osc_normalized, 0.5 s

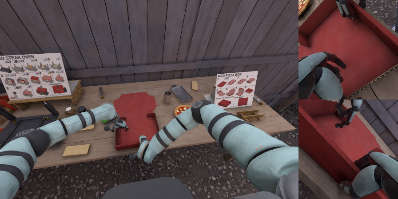R 367 -13 19, 4 1 -100, 100 2 4, 4, tips 12 35 102, 16 51 104, 3 52 104. L 468 131 45, -8 39 -92, -17 90 39, 45, tips 12 -3 98, 13 -85 99, 5 -37 63. Base. Head -8 44. Camera 85 -11 696, 70 -10 -71, -14 -99 0

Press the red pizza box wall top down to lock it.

[-0.004, -0.001, 0.002, 0.000, 0.000, 0.000, 1.00, 0.000, 0.000, 0.000, 0.000, 0.000, 0.000, 0.000, 0.000, 0.000, -0.438, -0.178, 0.215, -0.439, -0.054, -0.176, -0.01, 0.000, 0.000, 0.000, -0.002, 0.048, -0.003, 0.000, 0.000, 0.000, 0.000, 0.000, 0.000, 0.000, 0.000]
